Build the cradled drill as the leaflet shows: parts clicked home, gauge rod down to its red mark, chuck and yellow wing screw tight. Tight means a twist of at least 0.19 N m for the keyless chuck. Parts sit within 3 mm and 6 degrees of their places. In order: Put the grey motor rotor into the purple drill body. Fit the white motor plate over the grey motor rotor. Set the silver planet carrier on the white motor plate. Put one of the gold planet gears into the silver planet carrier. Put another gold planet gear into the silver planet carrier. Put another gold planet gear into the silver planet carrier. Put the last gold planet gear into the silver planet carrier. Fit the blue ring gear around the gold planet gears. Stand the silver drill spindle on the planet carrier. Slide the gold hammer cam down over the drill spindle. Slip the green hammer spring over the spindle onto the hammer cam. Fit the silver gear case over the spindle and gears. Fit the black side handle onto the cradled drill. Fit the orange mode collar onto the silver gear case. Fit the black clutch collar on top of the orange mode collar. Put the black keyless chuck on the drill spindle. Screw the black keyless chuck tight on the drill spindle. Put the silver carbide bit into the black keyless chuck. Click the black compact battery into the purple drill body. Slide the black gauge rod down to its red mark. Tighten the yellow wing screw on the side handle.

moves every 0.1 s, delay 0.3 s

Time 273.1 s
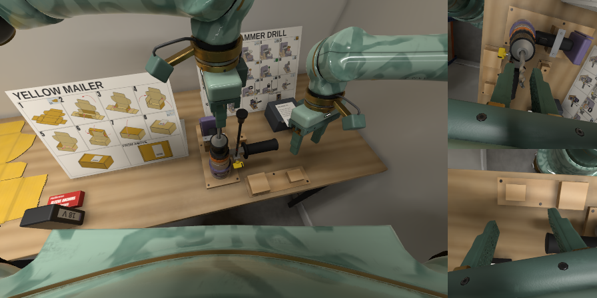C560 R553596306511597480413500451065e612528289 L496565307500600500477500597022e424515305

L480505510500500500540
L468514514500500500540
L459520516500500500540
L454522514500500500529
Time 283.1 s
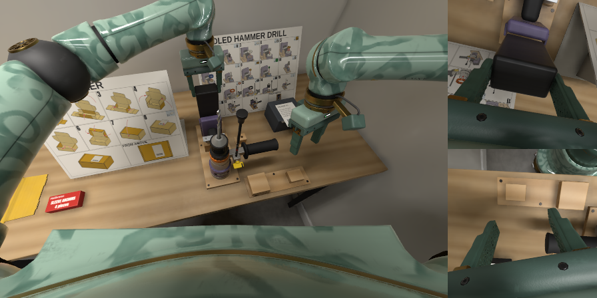C560 R553595306511597479413500452065e612528289 L484592355501600499403500477071e429542308

L500504499
hold
hold
hold
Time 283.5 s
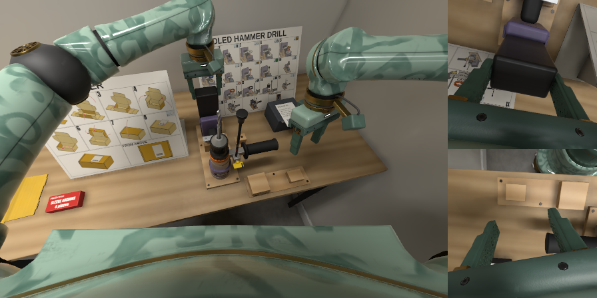C560 R553595306511597479413500452065e612528289 L484594355501600499403500477071e429544308

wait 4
L500507499
L500516499499500500500
L500521499
L500523499499500500500
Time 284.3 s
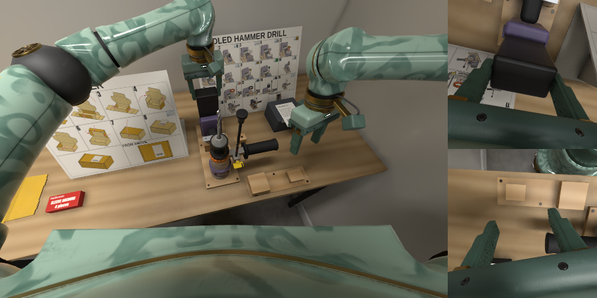C560 R553595306511597479413500451065e612528289 L484594355501600499403500477071e429544308

L500524498499500500500
L500523498499500500500
L500519499499500500500
L500514499499500500500
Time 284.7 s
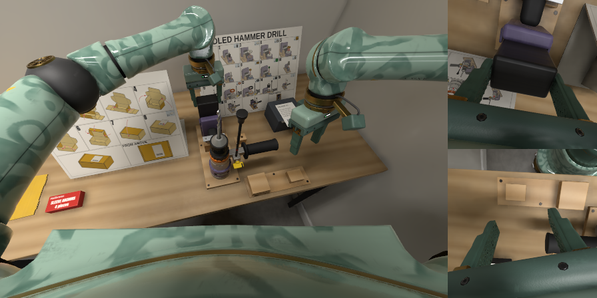C560 R553595306511597479413500451065e612528289 L484605355501600497403500477072e430551307

L500509499
L500507498
L500509498
L500511499
